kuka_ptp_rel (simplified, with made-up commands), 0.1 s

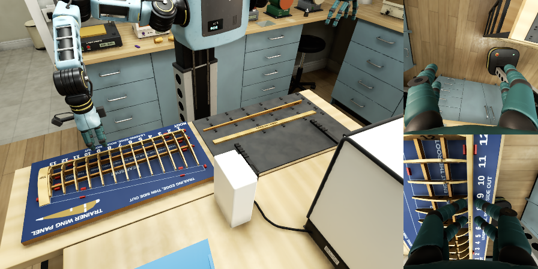R joints 50 116 -78 100 -75 65 -7, 255 -600 938, 0 2 -100, -98 19 1, 12, tips 18 -14 131, 19 14 130, -19 14 130, -19 -14 130. L joints 57 115 -46 111 -73 97 -87, 303 505 1111, 0 0 -100, 0 -100 0, 112, tips 19 66 131, 19 -66 131, -19 -66 131, -19 66 131. Torso joints 731. Base. Camera 946 -637 1482, -64 40 -66, 55 83 -3

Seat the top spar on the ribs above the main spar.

R: PTP_REL {A1 -0.41, A2 0.43, A3 0.85, A4 3.85, A5 -1.27, A6 -0.37, A7 3.86}
R: GRIP(13.1)
R: SET_thumb({thumb_x 0.0, thumb_y -2.1, thumb_z 0.7})
R: SET_index({index_x 0.0, index_y 1.9, index_z 1.2})
R: SET_middle({middle_x 0.0, middle_y 2.1, middle_z 1.2})
R: SET_ring({ring_x 0.0, ring_y -3.1, ring_z 1.3})
